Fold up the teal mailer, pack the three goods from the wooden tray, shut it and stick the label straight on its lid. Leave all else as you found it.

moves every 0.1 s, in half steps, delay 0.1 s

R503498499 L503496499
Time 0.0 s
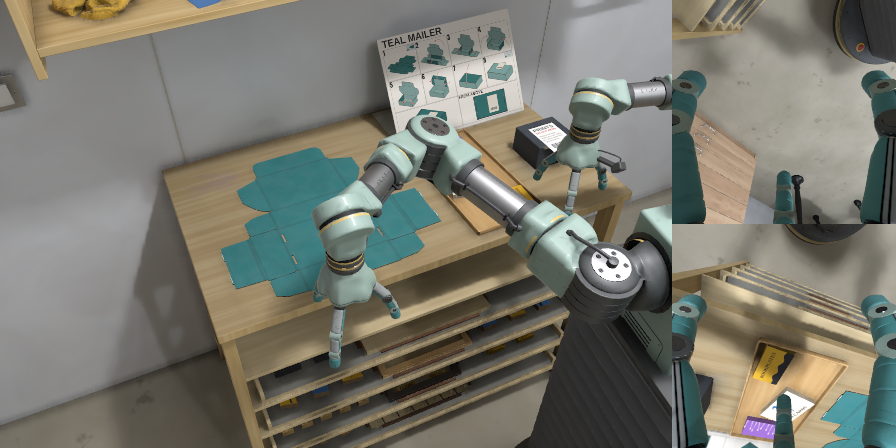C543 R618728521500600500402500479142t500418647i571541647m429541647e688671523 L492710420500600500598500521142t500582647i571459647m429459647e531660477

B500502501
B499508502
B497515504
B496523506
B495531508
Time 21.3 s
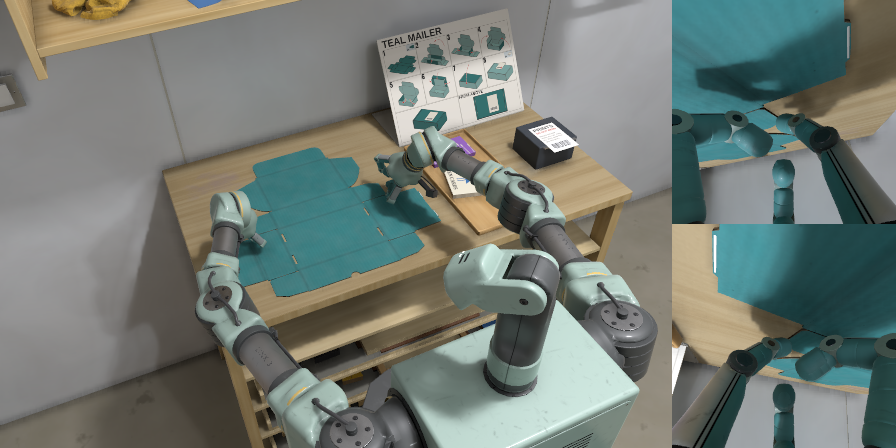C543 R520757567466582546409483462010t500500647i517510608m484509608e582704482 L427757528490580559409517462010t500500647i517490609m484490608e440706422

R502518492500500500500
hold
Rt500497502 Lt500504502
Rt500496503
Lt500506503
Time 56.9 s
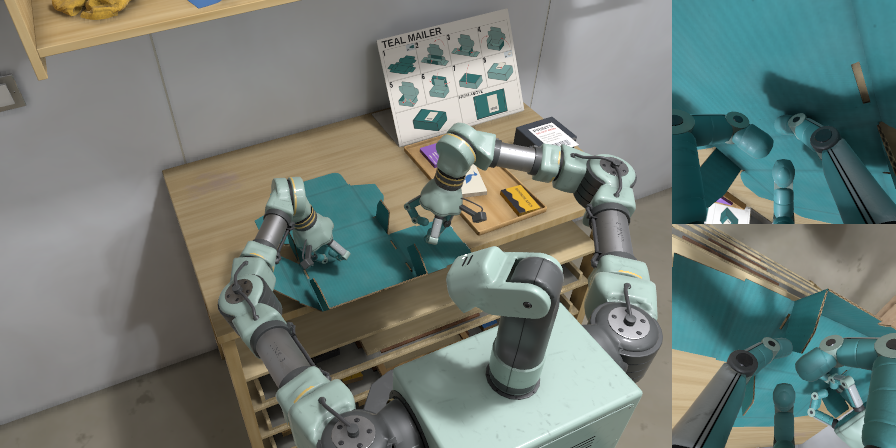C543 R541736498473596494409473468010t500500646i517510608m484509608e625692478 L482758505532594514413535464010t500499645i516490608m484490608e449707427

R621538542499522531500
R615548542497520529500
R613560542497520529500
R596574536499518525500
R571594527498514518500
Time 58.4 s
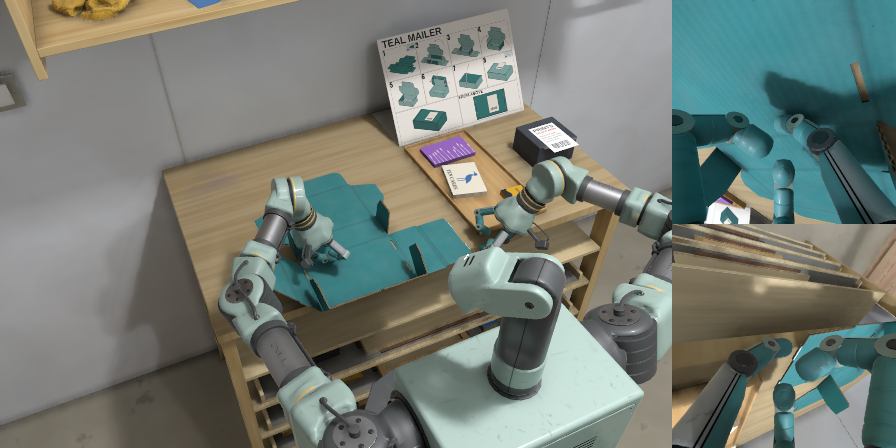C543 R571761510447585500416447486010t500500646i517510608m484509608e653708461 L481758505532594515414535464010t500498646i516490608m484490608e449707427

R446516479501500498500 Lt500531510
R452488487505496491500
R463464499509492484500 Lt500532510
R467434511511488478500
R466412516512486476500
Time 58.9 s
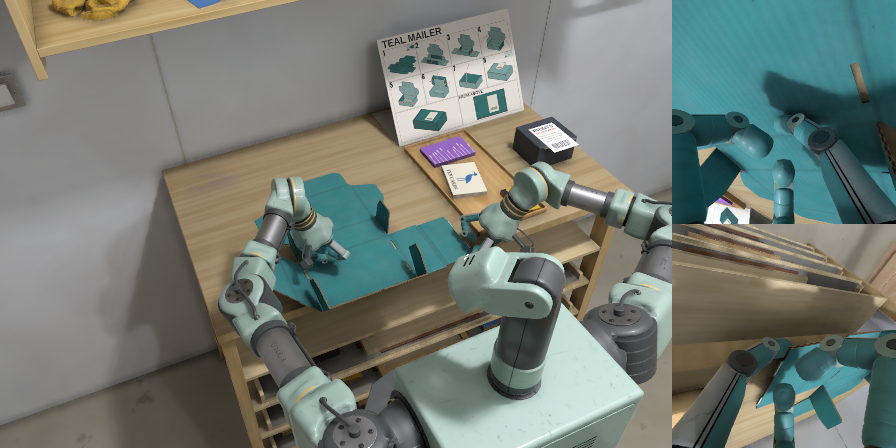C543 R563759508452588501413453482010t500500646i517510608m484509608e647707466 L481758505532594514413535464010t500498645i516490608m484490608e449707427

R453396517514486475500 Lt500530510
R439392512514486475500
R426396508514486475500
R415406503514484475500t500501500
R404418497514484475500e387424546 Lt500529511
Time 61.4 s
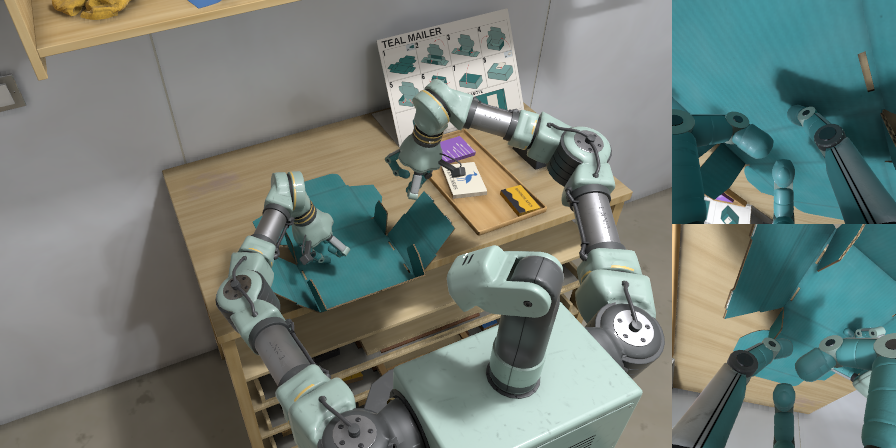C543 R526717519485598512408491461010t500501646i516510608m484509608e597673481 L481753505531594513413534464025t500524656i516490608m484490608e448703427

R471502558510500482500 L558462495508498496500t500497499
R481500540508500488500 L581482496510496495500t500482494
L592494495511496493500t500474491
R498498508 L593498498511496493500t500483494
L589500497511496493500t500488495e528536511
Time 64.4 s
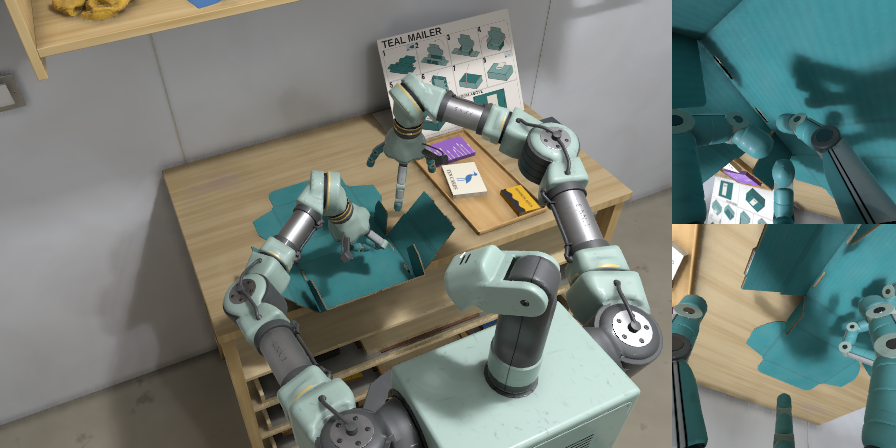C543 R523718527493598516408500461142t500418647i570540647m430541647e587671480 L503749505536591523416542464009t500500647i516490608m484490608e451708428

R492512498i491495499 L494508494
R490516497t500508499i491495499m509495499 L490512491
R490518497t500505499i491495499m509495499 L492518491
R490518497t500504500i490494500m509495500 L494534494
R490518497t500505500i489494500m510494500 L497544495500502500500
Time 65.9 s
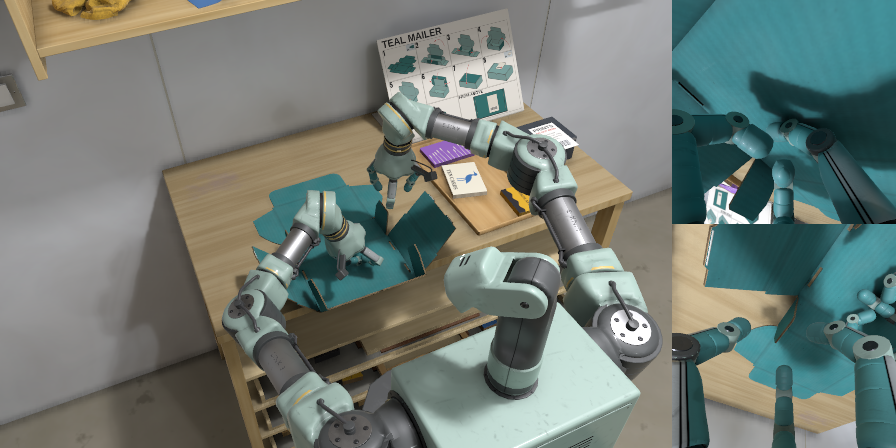C543 R518729527493598517408500461048t500461647i525514647m475514647e582678481 L500760503536590523416542465016t500490640i516490608m484490608e450716426

R492518500500502500500t500512500i496497500m505497500 Lt500514509
R492520500t500512500i495497500m505497500 Lt500515510
R492520500t500511500 Lt500516510
R494520500t500504499i492495497m508495497 Lt500517510
R493518502t500502500i498499500m501499500 Lt500522512
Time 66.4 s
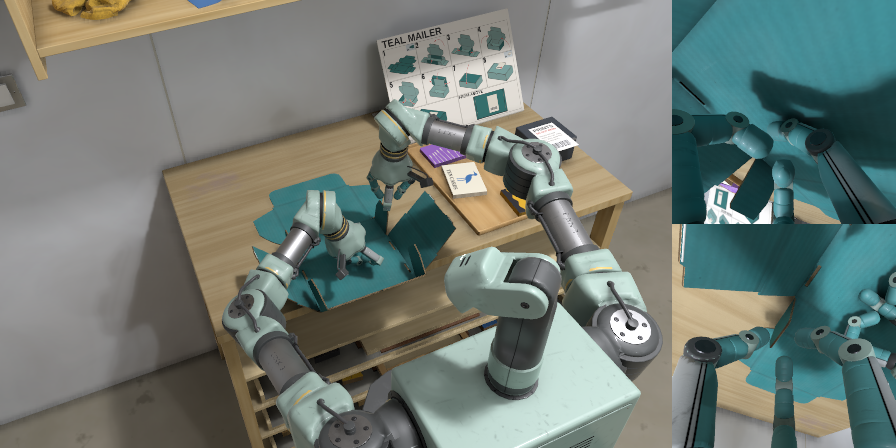C543 R516733527493598517408500462023t500479647i517509647m484509647e580681481 L500760503536590523416543465015t500491641i516490608m484490608e450716426

R493518502t500504498i495497497m505497497 Lt500524512
R492518500t500512496i488494494m511493494 Lt500525512
R492520500t500500501i500501500m499500500 Lt500527512
R496522501t500503499i496498498m504498498 Lt500525512
R497524503t500495503i508505504m492505504 Lt500526512
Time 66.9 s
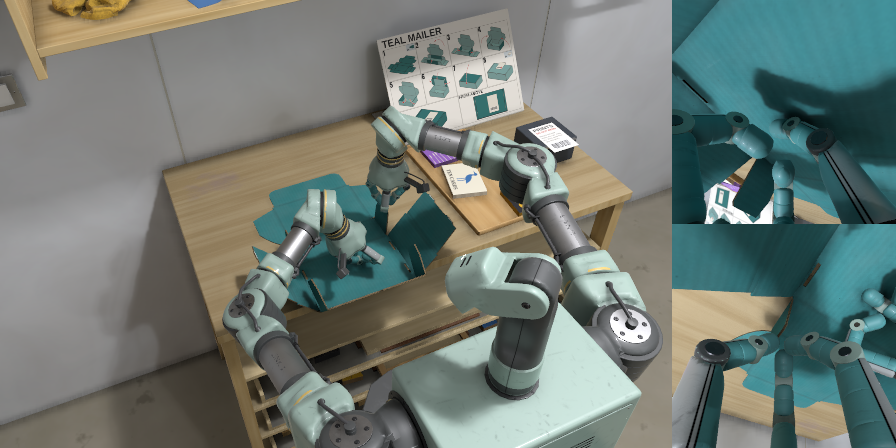C543 R514737527493598517408500462007t500485645i509505643m491505644e579683481 L501759503537590523416543466013t500494643i516490608m484490608e450715426

R499526504t500498501 Lt500527512
R499526504 Lt500528512
R499526504 Lt500528512
R499526504 Lt500529512
R499526504 Lt500530512
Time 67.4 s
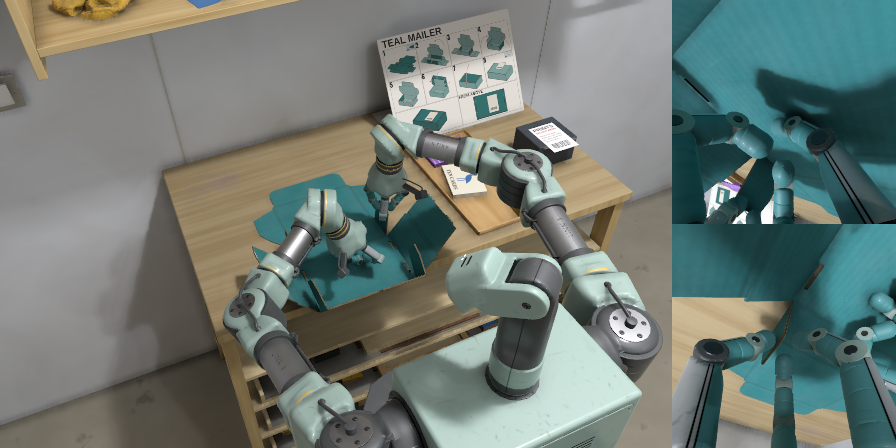C543 R514742528493598517408500462019t500482646i515509646m485508647e578686482 L501759504537590524416543466013t500495644i516490608m484490608e450715426

R499522504
R499514502 Lt500531512
L501526496
Lt500532512
Rt500504500i496498500m504498500 Lt500533512
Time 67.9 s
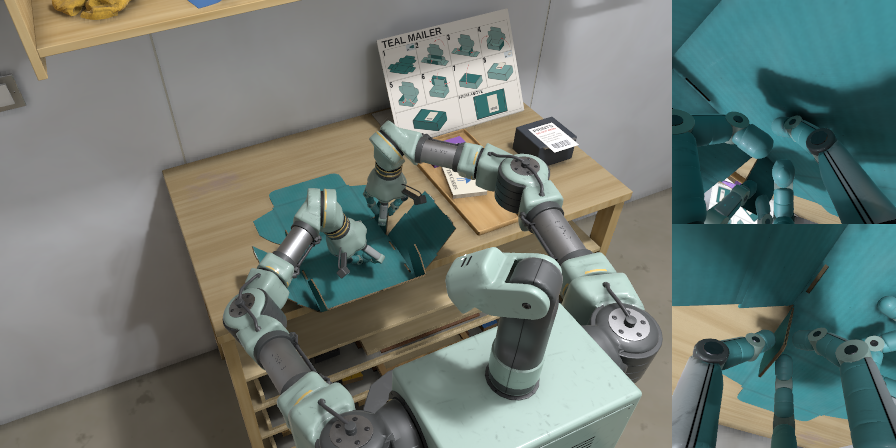C543 R513746528493598517408500462019t500482646i515509646m485509647e577688482 L501758504537590524417543466012t500496645i516490608m484490608e450715426

hold
Rt500505500i496497500m505497500 Lt500533512
Rt500505500i496497500m505497500 Lt500534512
Ri496497500m505497500
Rt500505500i496497500m505497500
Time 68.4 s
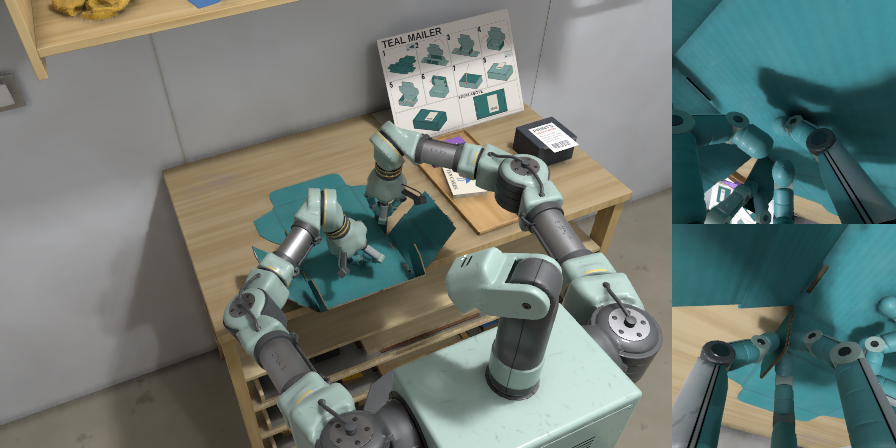C543 R513746528493598517408500462008t500488647i511506647m490506647e577688482 L501758504537590524417543466012t500496645i516490608m484490608e450715426

Rt500499500i495497500m501499500
Ri495497499m500500499
Rt500505498i495497497m506496497 Lt500533511
Rt500514494i486492490m516490490
Rt500521488i478487482m524486482
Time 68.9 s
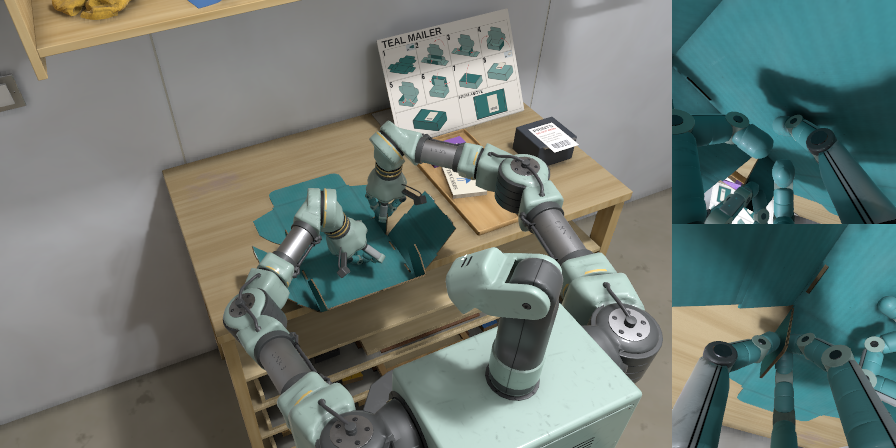C543 R513746528493598517408500462002t500488647i507504647m493504647e577688482 L501758504537590524417543466011t500497645i516490608m484490608e450715426

Rt500522487i475485479m526485479 Lt500532511
hold
Rt500521487i476486480
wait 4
R500498500
R499498502
hold
hold
hold
R502496494513500504500
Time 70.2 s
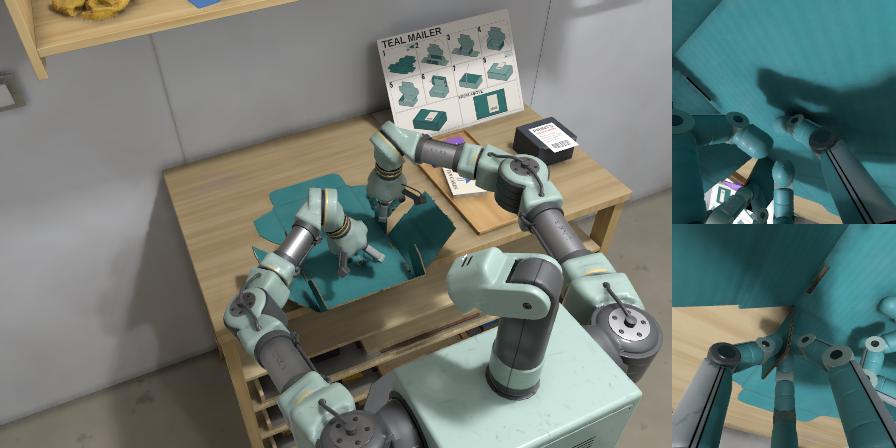C543 R513746529493598516408500462000t500491646i506504646m495504646e577689482 L502758504537590524416543466011t500497645i516490608m484490608e451715427

R502496486524500510500
R507494477536500513500
R508494469539500516500
R509496465541500517500
R508498463538500518500 Lt500532511
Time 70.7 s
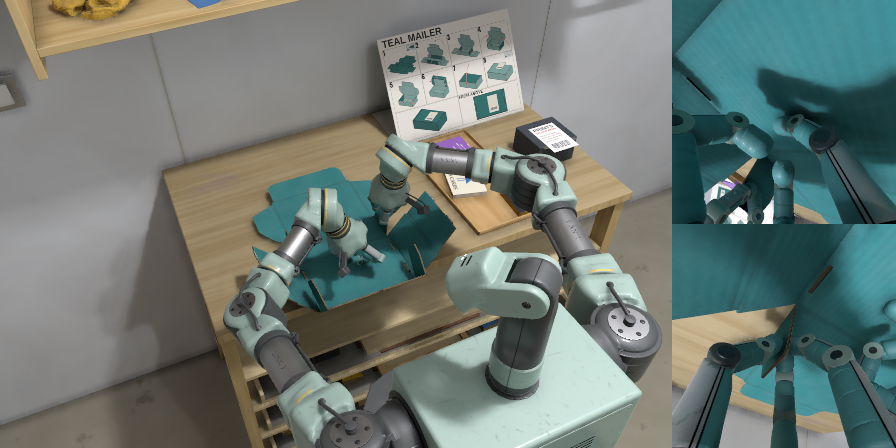C543 R514746527488594532407501462000t500491646i505504646m495504646e587690483 L501758504537590524416543466011t500497644i516490608m484490608e450715427

R508500461536500518500
R509502459531500516500
R509504457520500510500 Lt500532512
R509506459 Lt500531512
R508506469
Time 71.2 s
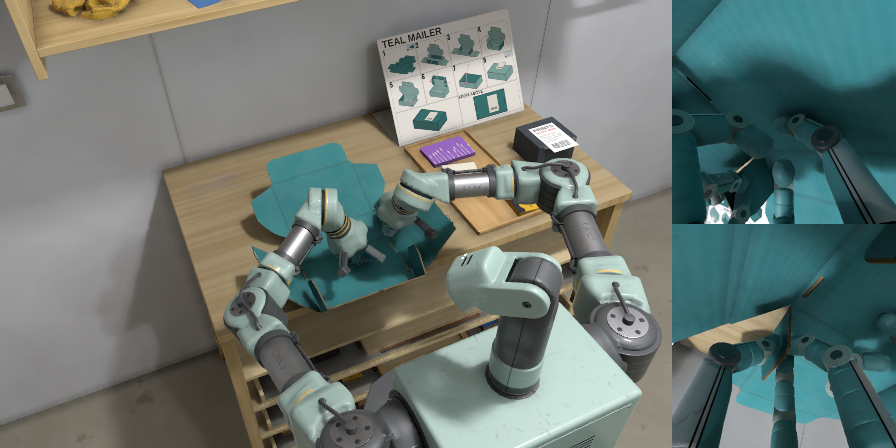C543 R516746521478582553407500462000t500491646i505504646m495504646e598693483 L502758504537590523416543466011t500498644i516490608m484490608e450715427

R505504478
Lt500532512
R501500490498502499500
hold
hold
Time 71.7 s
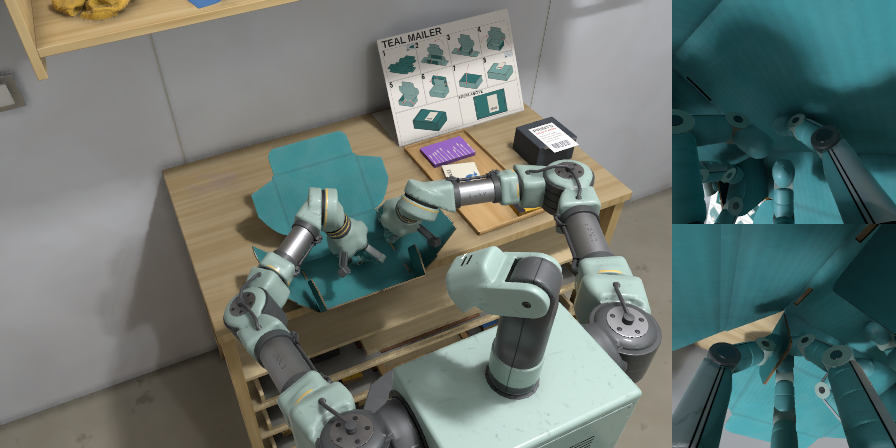C543 R516747518477580555407499462000t500491646i505504646m495504646e600694483 L502758504537590523416543466011t500498644i516490608m484490608e450715427

hold
R505506485492500498500
R508512475484502497500 L495524494
R506520468474504496500 L492504491t500533512
R502524467466508494500 L485482483
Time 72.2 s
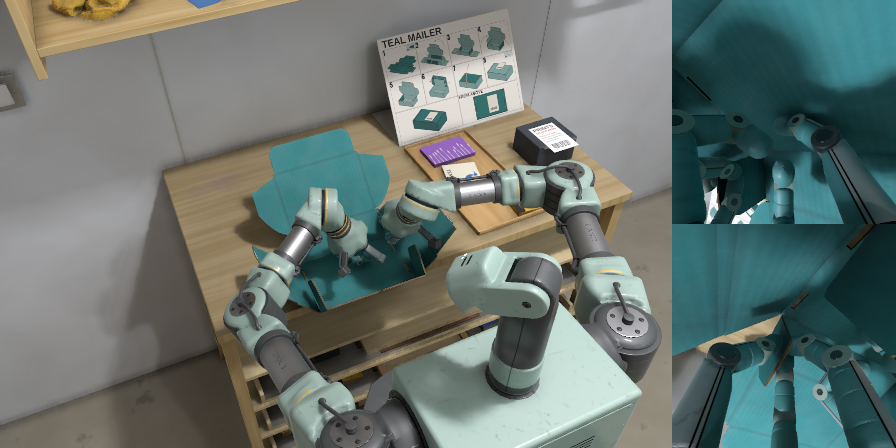C543 R517748516478583551407497464000t500491646i505504646m495504646e600694483 L502758503537590523416543466010t500499645i516490608m484490608e450715427

R494528471461510492500 L465464466500496508500t500533512
R489534474455512490500 L442452450500496515500
R486536479455512490500 L431442441502496521500t500525507
R485540481457510491500 L432430443500496525500t500518503
R490548486469508492500 L445410454502496528500t500491498
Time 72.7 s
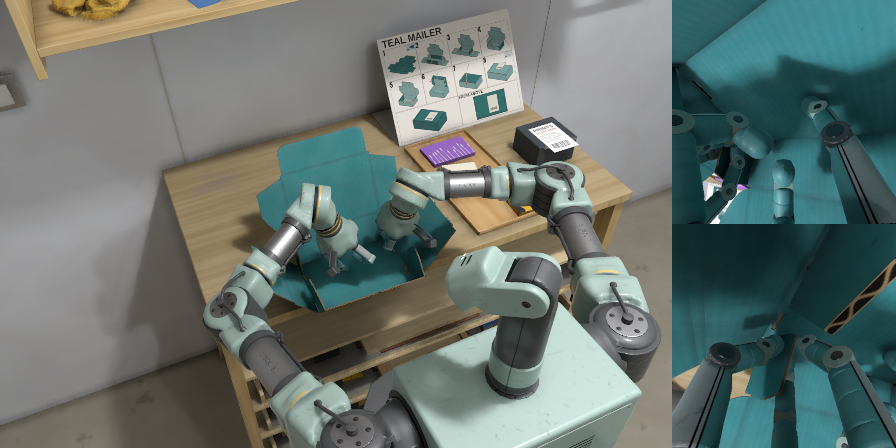C543 R516752511485594532404494471000t500492645i505505646m495504646e595695483 L493750496529593524414536464030t500532657i516490608m484490608e443710423

R497556491 L459400470502494528500t500475494
R500548494t500519489 L468414496t500476494
R503536499494500498500 L473440521t500482494
L480468525t500489495
L486482512499500502500t500491495
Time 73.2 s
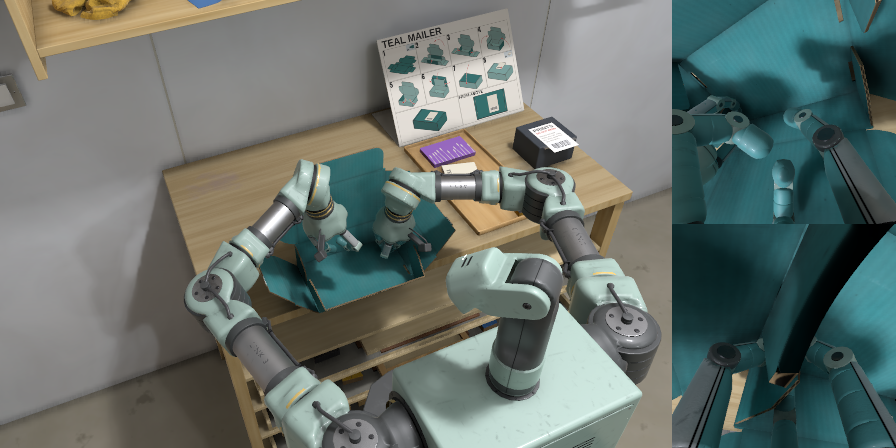C543 R515757510487596523404493475000t500493645i504507646m495504646e591698483 L485734494515595526411525462012t500505650i516490608m484490608e439694422

R502522501 L481476475499500502500t500495497
L470460434499498502500
L458450405
L448450393497498501500
L433464393497498501500
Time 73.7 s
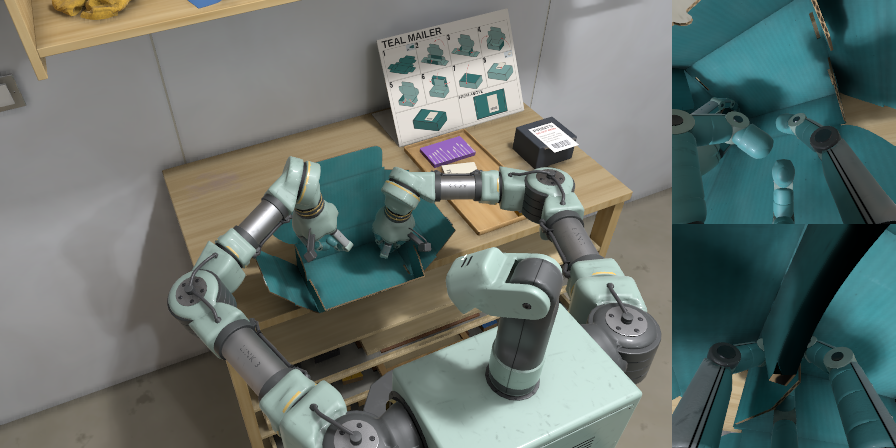C543 R515757510487596523404493475000t500493645i504507646m495504646e591698483 L478727483514596526411524461009t500500647i516490608m484490608e430690414

L421480398497498501500
L408496406497498501500
L400506412
L397514415497498501500
L394516416
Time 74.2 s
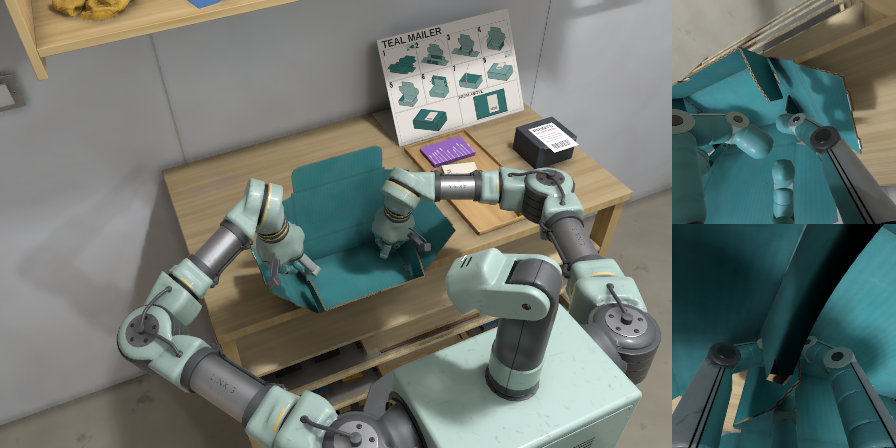C543 R515757510487596523404493475000t500493645i504507646m495504646e591698483 L462726465513596525411523460009t500500647i516490608m484490608e418690398

L394518416497498501500
L401516423
L429512444
L461506469
hold
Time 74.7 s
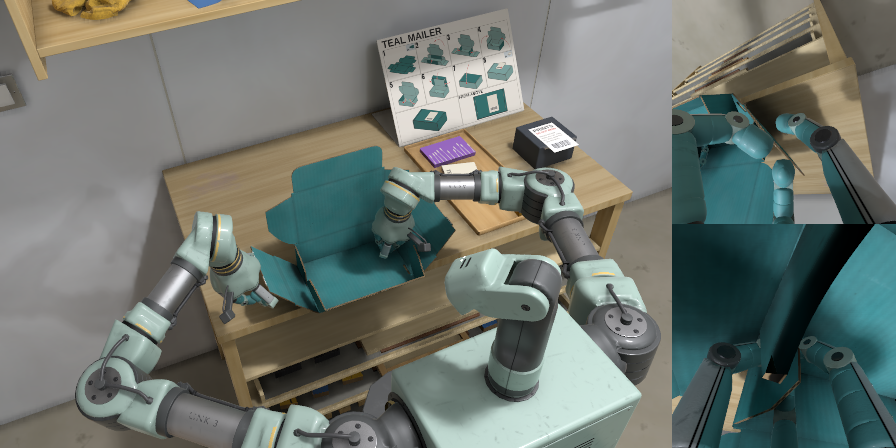C543 R514757510487596523403493475000t500493645i504507646m495504646e591698483 L443729450513596525412522459009t500500647i516490608m484490608e407693375

hold
hold
hold
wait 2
L503498505
hold
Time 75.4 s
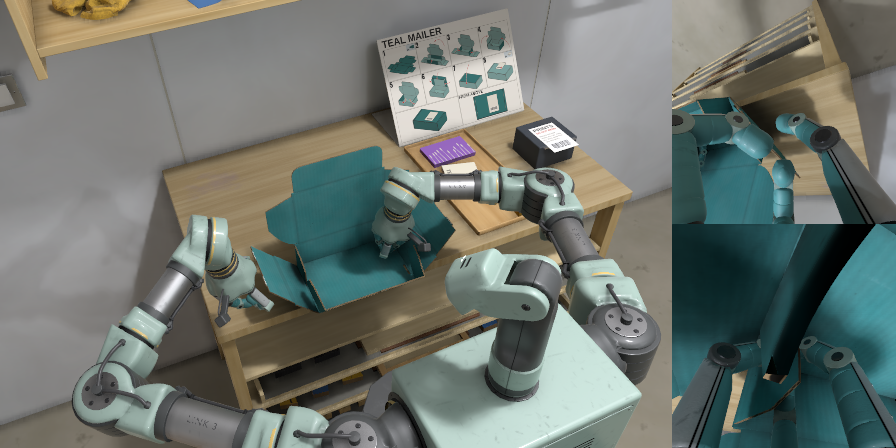C543 R514757510487596523403493475000t500493645i504507646m495504646e591698483 L442729450512596524411522459009t500500647i516490608m484490608e407692375

hold
hold
hold
Lt500504502i501500505m499500504
Lt500524507i509495521m491496521
Lt500548508i529483537m471484537
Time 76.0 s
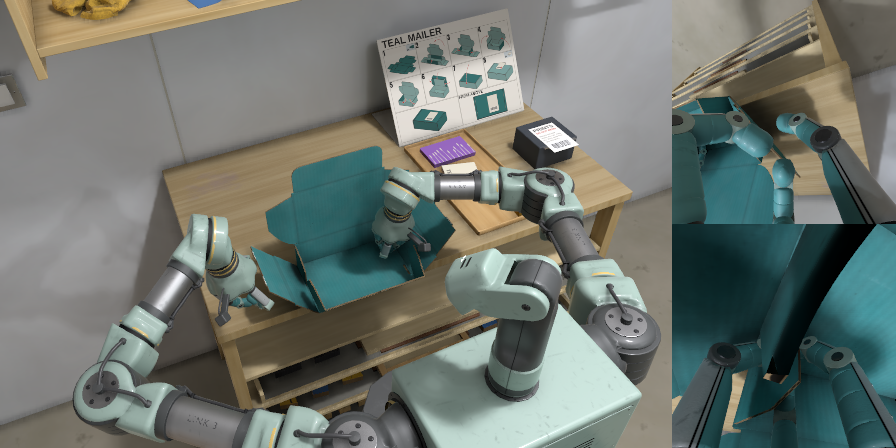C543 R515757510487596523403493475000t500493645i504507646m495504646e591698483 L442729450512596524411522459016t500506649i518490615m482490615e407692375

Lt500566501i543475534m457475534
Lt500558493i546474517m454473517
Lt500536492
Ri479483480 Lt500517494m486492498
Rm524484479 Lt500506498i505497499
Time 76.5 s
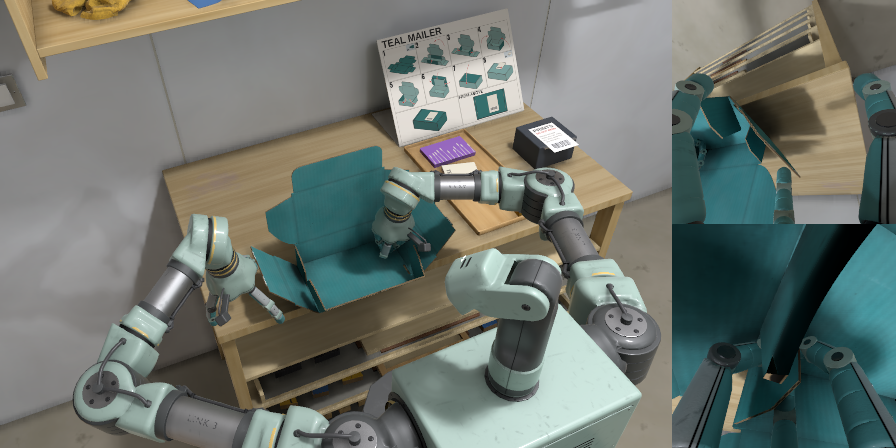C543 R515757510487596523403493475000t500493645i504507646m495504646e591698483 L442729450512596524411522459141t500578648i568461647m431461647e407692375

Ri480483480m523484479
L502510501t500491500i492504500m507504500
Ri479483481m524484480 L502532501t500487500i489506500m510506500
L500552500t500488500i490506500m510505500
L498564499t500492499i491505499m509505499
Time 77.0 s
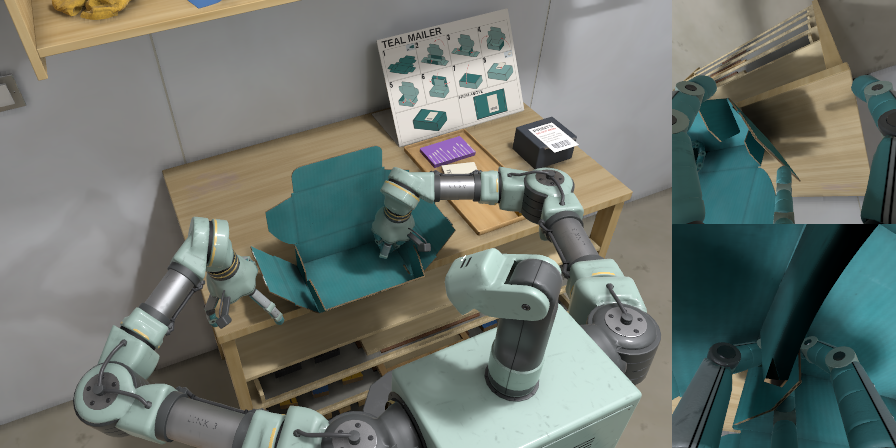C543 R515757510487596523403493475000t500493644i504507645m494505645e591698483 L442733450512596524411522459124t500570647i561465647m439465647e407695375

L500568500t500494500i492505500m508505500
L504568501499502502500t500495500i496502500m503502500
Rm525484480 L517558505t500496500
L536542513t500497501i488507500m511506500
L552528521t500501500i498501500m502501500
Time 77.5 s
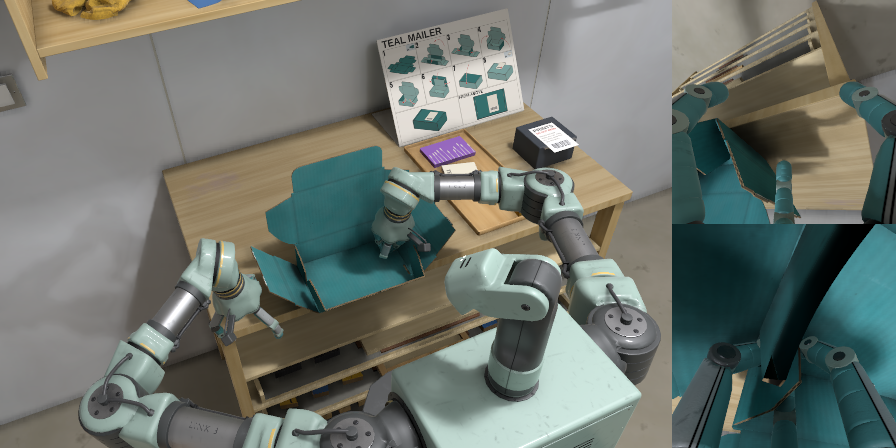C543 R514757510487596523403493475000t500493644i504507645m494505645e591698483 L443745450512596524411521460110t500563647i555468647m445468647e407700374

L561514525t500498500i496502500m503502500
L562506524504496501500i504498499m496498499
L556498515512492502500
L548492509520486504500i503498500
L542488505523484505500m499499500
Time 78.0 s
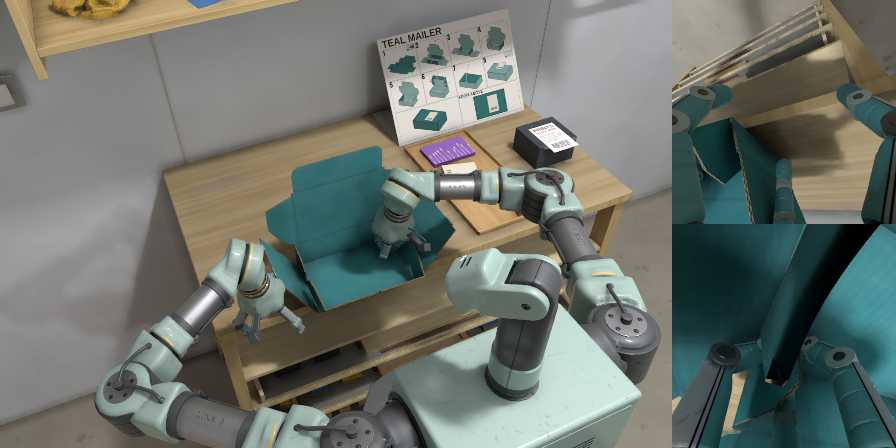C543 R515757510487597523403493475000t500493644i504507645m494505645e591698483 L455747455510595529412522458105t500561647i552470646m447470646e410704381

L547488504525480506500
L558488508530476505500
L572486510532474506500
L580486513530472505500
L568486517526478504500
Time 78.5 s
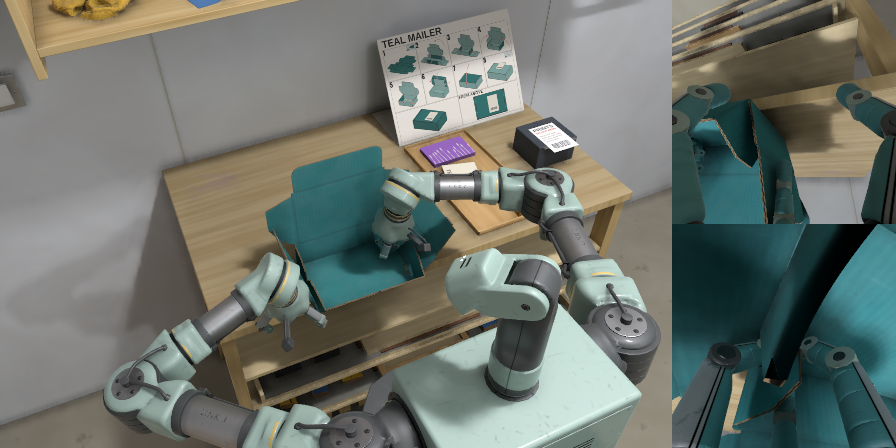C543 R515757510487597523403493475000t500493644i504507645m494505645e591698483 L466745457500588548419528449106t500561647i553469647m447470647e412707387

L542486526519484506500
L516484530516492509500
L500482534513496511500m501499500
L493482536513498511500m501498500
L492482537513500511500m500497500e508486515
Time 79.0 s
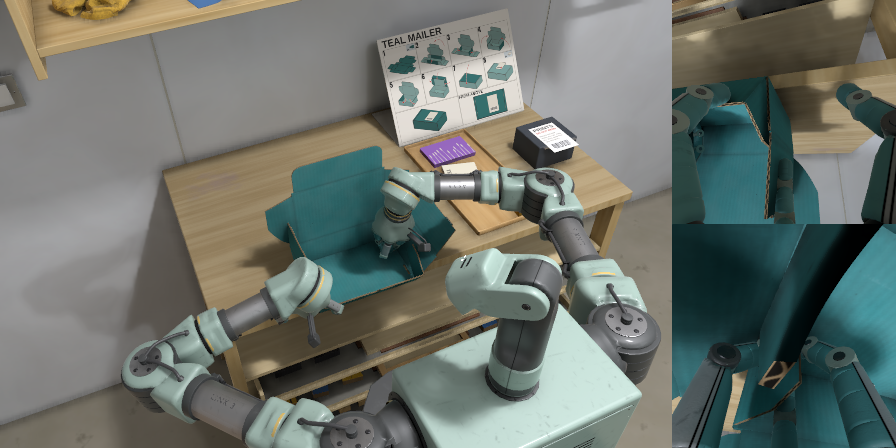C543 R515757510487596523403493475000t500493644i504507645m494505645e591698483 L470742463491581557421530446105t500560647i553469647m448471647e416706394

L492482537513500512500e507474517
L492480537513500512500i499500500e505458516
L495484530510500509500i499500500m499497500e501456511
L496488520
L499494510503500503500m499496500
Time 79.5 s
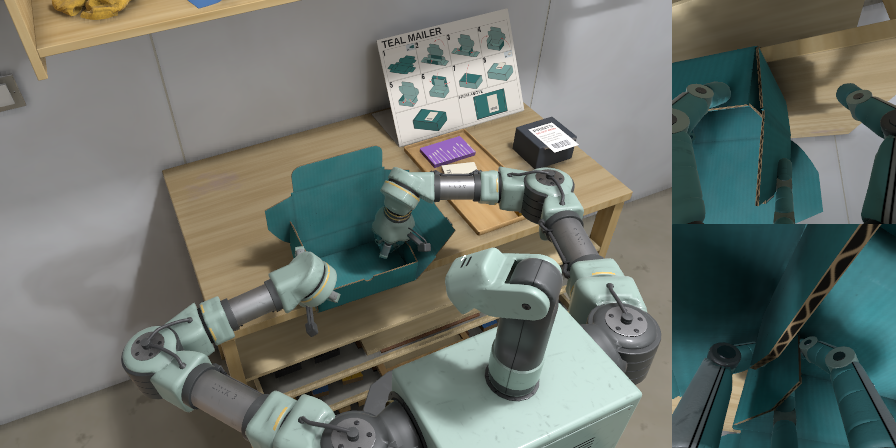C543 R515757510487597523403493475000t500493644i504507645m494505645e591698483 L468739469486576563419528448105t500560647i554470647m448470647e416700396

Li498499500
Lm498497500
hold
Li497498500
L513498506t500498500i496501500m502501500
L532496512501502496500t500494500i491504500m508505500e516500524
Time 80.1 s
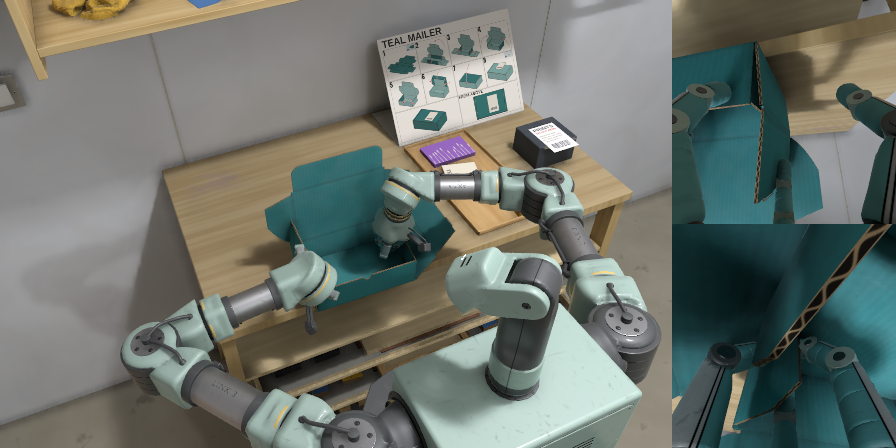C543 R515757510487596523403493475000t500493644i504507645m494505645e591698483 L468739470485576564419528448105t500560647i553471647m447470647e417699397

L545498518502504494500t500494500e521502532
L548502519501506490500t500494500i492503501m508503500e519510527
L544506520499510489500t500496500m507501500e515518519
L540510519497512491500t500502500i502496500m500496500e514520517
L534514517494514492500t500504500i499499500m503496500e509520511
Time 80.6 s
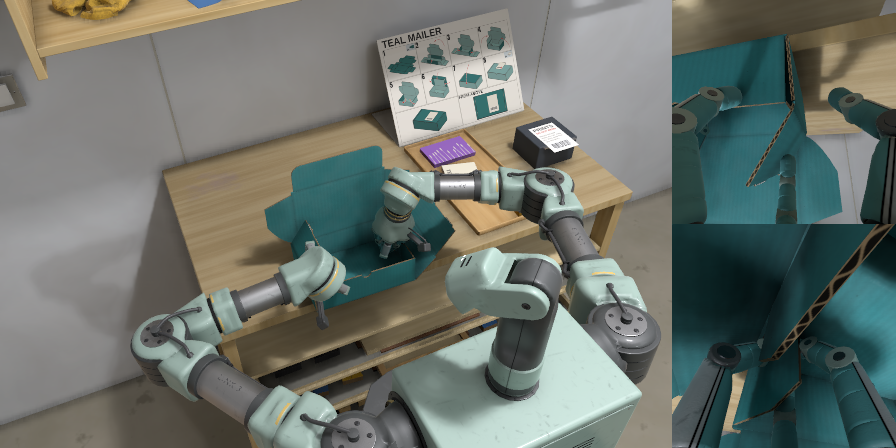C543 R515757510487596523403493475000t500493644i504507645m494505645e591698483 L476739473492576564419533452089t500553647i546475647m452478647e420700401

L529518515492514491500t500501500i501497500m500496500
L523520514488514490500t500500499i499500500m504496500
L518520510487514489500t500493499i492504499m510500499
L512518508484514491500m510500500
L507516504483514493500t500494500i491504499m511501500
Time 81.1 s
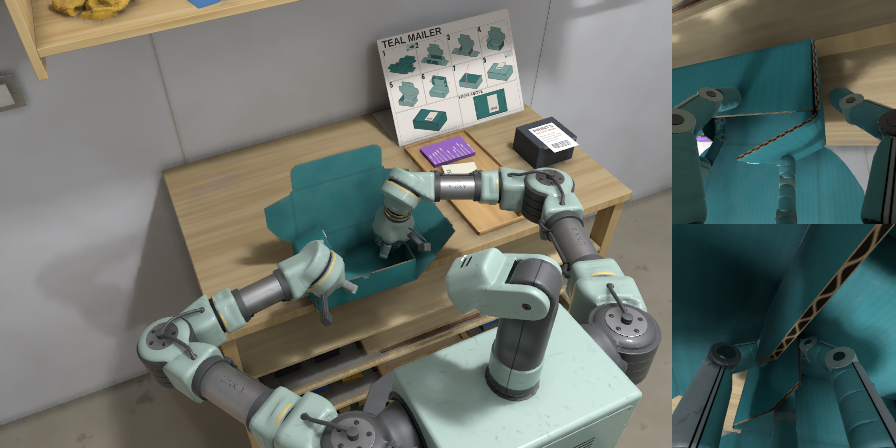C543 R515757510487596523403493475000t500493644i504507645m494505645e591698483 L480742475503580560417535457085t500551646i543476646m454477646e421704402

L504516501485512495500t500494500i492504500m512503500
L501514496486508498500t500494500i492504500m511504499
L502516494489508501500t500494500m510504499
L499520496491510503500t500494499m508505499
L499522496493512508500i495503499
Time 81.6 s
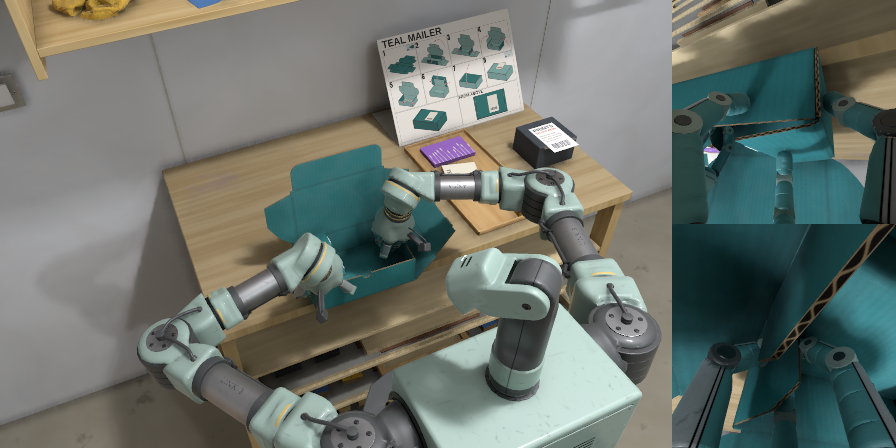C543 R515757510487596523403493475000t500493644i504507645m494505645e591698483 L480744475508584553415533460073t500546646i536479646m460478646e421704402

L498520493493516510500t500496500i497502500
L499518491493520515500
L499514489493524517500i498501500m507503500
L500514487493530523500m508502499
L500512485492534527500
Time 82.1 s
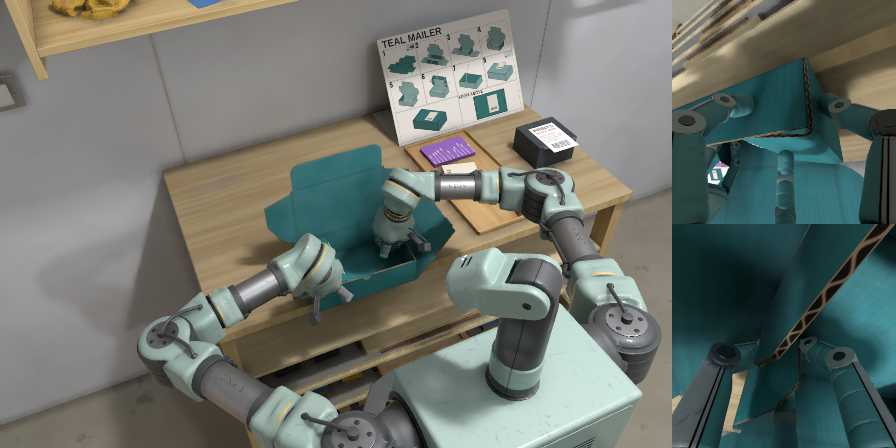C543 R515757510487596523403493475000t500493644i504507645m494505645e591698483 L480747474506586550407523472068t500542646i534480646m460479646e421702402

L500512485491538529500
L498510485491540529500
L498510487489542528500m506502500
L497510489489544528500
L497508491489544528500e505468510
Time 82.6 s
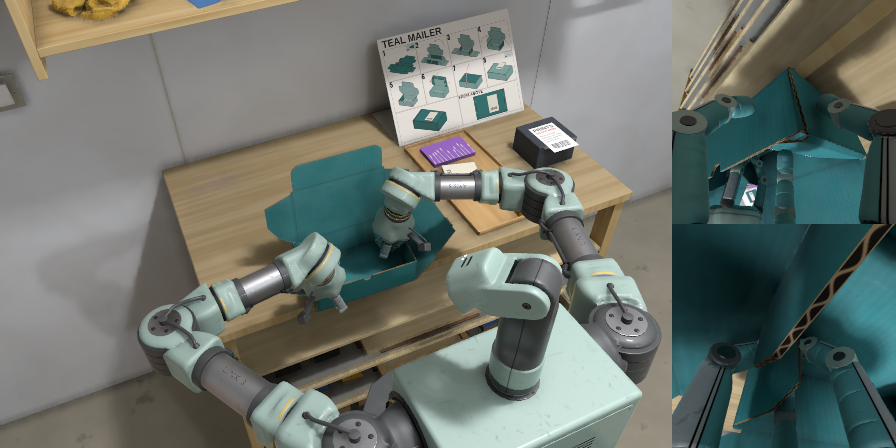C543 R515757510487596523403493475000t500493644i504507645m494505645e591698483 L479748471502589545400504497066t500542646i533481646m462480646e422696404

Re496514499 L496506492490544526500e507466511
L496504492490544526500
L494502494488544526500
L493500496490546524500
L490498499490546524500
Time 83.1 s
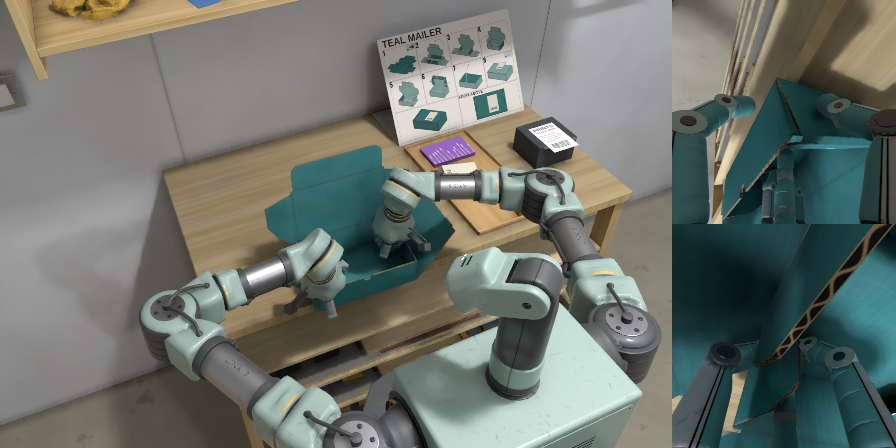C543 R515757510487596523403493475000t500493644i504507645m494505645e591698483 L479749470499592539404488525065t500542646i533481646m463481646e423691406

L489496503493546523500
L486496504493544523500
L487496507495544523500
L484498510497544524500
L483504515497542524500
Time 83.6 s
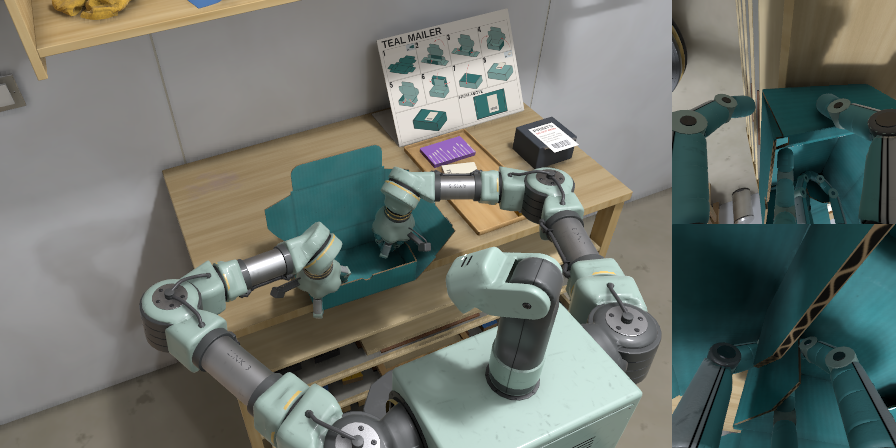C543 R515757510487596523404493475000t500493644i504507645m494505645e591698483 L476749471495593536421475556065t500542646i533481646m463480646e424685407

L478512523497536522500
L480516523497526518500
L486516517499512510500
L493512508501500504500t500494499i494503499m508505499
L497510503501494498500m508505499
